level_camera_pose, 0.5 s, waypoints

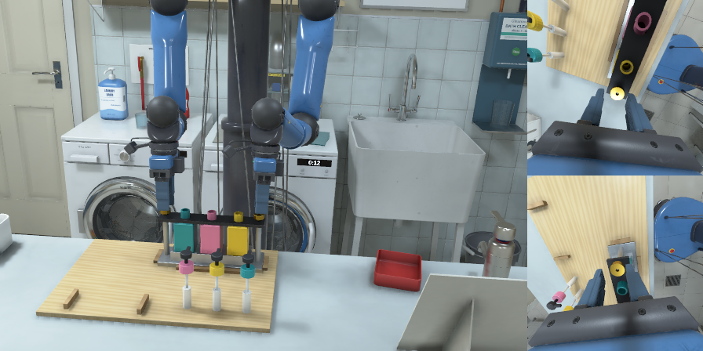R -223 531 1210, 2 99 -13, 9 13 99, 39. L 10 524 1195, -4 99 -12, -5 12 99, 39. Base. Camera 698, 1 35 94, 100 -3 0
R444633553502599487509513599039 L502631549496599488495512599039 B500500500

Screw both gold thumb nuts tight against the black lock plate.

R444637553500600500500500600039 L502637549500600500495500600039
